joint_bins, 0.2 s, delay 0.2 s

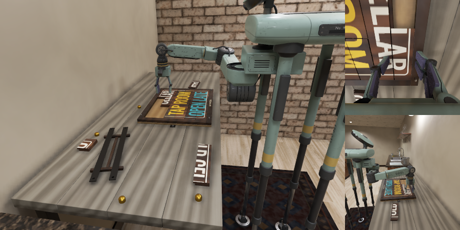R joints 85 102 -81 97 -77 97 -77, 646 -298 40, 0 0 -100, 100 0 0, 64. Torso joints 588. Base. Camera 332 964 479, 19 -89 -42, -98 -19 -4

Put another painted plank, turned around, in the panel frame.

131 131 132 125 131 132 124 136 128 128 128 128
